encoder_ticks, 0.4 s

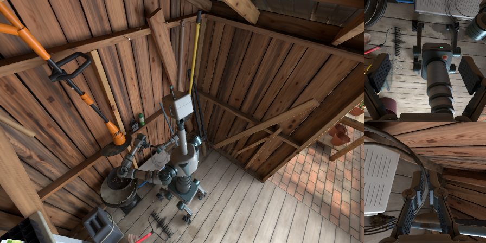R joints 60 23 -93 87 12 -97 49, 534 -190 547, 49 -55 -68, 24 -66 71, 7. L joints 96 34 -67 115 -85 110 -99, 439 109 903, -1 0 -100, 0 -100 0, 96. Torso joints 207. Base. Camera -279 591 2241, 36 -57 -74, -81 -58 6
2736,2315,990,3040,2182,944,2607,7,3135,2429,1281,3357,1075,3294,926,96,207,0,0,2048

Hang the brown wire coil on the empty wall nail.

2781,2360,900,3124,2048,952,2567,0,3135,2429,1281,3357,1075,3294,926,96,206,0,0,2048
